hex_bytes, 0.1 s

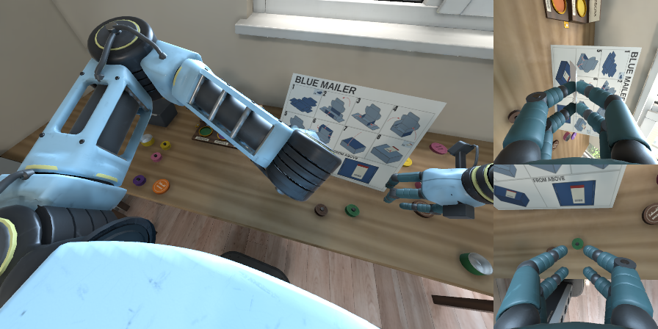R 361 363 162, -7 95 30, 93 18 -33, 21, tips 19 -19 131, 19 19 131, -19 19 131, -19 -19 131. L 126 312 274, 27 65 72, 22 -76 61, 0, tips 19 6 130, 19 -5 130, -19 -5 130, -19 7 130. Base. Head 20 55. Camera 536, 0 82 57, 100 0 0

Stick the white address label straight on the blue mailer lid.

800800800800800800CE1800800800800800800800800800800800800800800800800800800FFE8008008008008008008008008008008008008057B1800800800
